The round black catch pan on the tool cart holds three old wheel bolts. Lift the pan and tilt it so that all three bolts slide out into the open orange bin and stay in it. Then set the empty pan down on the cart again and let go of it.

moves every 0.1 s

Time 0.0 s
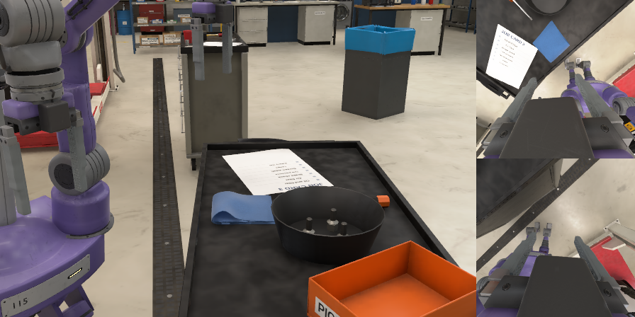C521 R436576407500600500441500419080e354531466 L488552506500600500441500419080e404531537

hold
L503505495500501499500
L507512487499504496500
L512519478498506494500
L515525471497508492500
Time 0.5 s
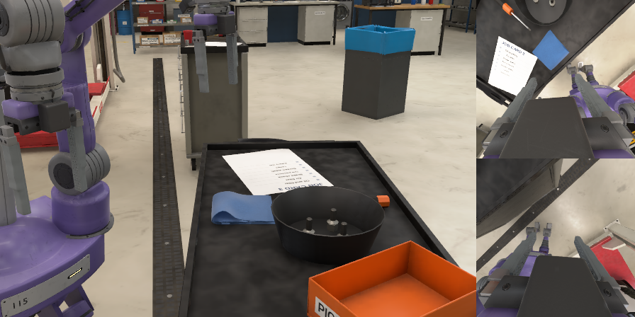C521 R436576407500600500441500419080e354531466 L492559499506600498436502423080e402531538

L517530467497509491500
L518531466496510491460
L519532466496510490500
L520532466496510490500
L519533466496510490500
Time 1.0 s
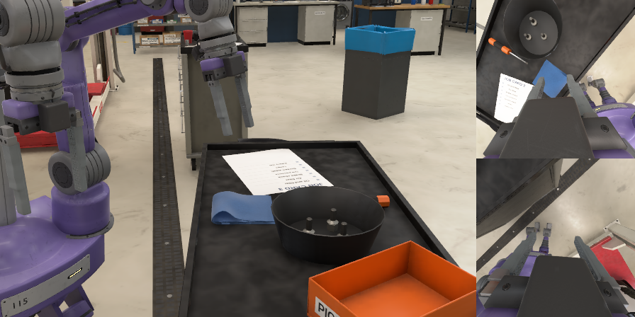C521 R436576407500600500441500419080e354531466 L502577480523597488424511436040e401531540

L519533467497510490500
L520533468497510490500
L520534469496510491500
L519534471496509491500
L519533475497509491500
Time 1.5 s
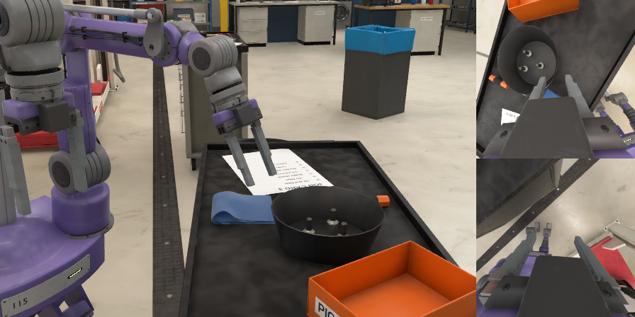C521 R436576407500600500441500419080e354531466 L513596463537590477416522450040e405531538

L516528481497508492500
L512522487498506494500
L507513493499503497500
L502505498
L500501500
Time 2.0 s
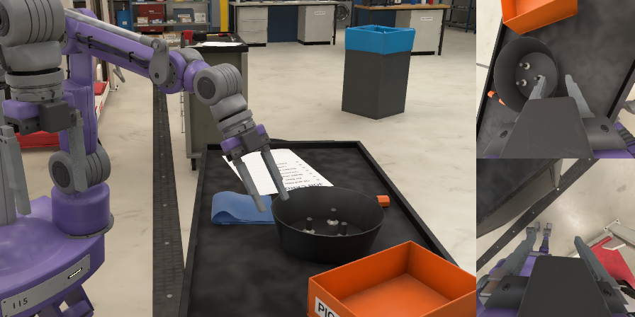C521 R436576407500600500441500419080e354531466 L517604458541587472414527456040e408532536

hold
hold
L503506498
L507516495
L512525492
L515531490500500500486
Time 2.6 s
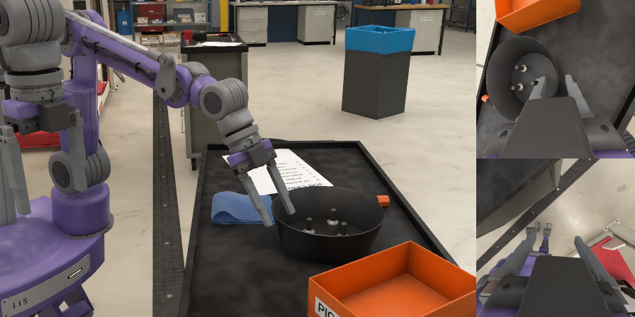C521 R436576407500600500441500419080e354531466 L521612456541587472414527456040e412532533

L514530491
L511524493
L507515496
hold
hold
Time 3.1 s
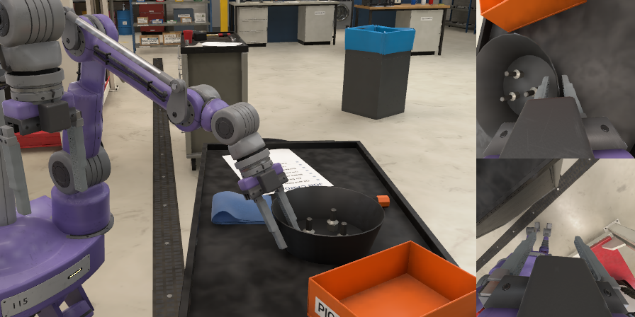C521 R436576407500600500441500419080e354531466 L525621453541587472414527456026e420535528

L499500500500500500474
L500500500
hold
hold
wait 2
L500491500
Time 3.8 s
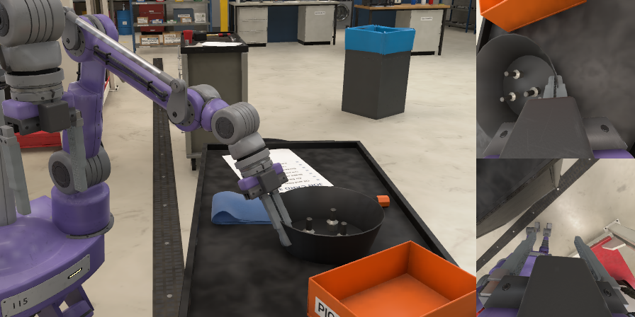C521 R436576407500600500441500419080e354531466 L525621453541587472414526456002e420535528

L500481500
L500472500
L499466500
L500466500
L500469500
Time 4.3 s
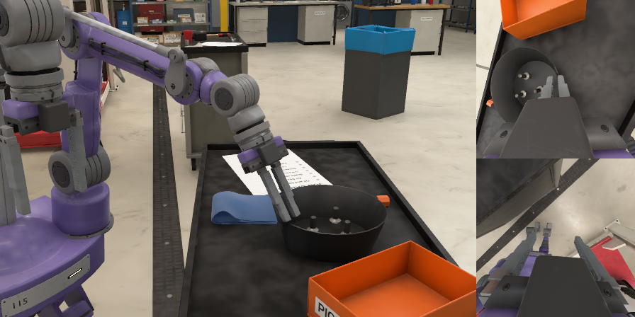C521 R436576407500600500441500419080e354531466 L525608453541587472414526456009e416534530

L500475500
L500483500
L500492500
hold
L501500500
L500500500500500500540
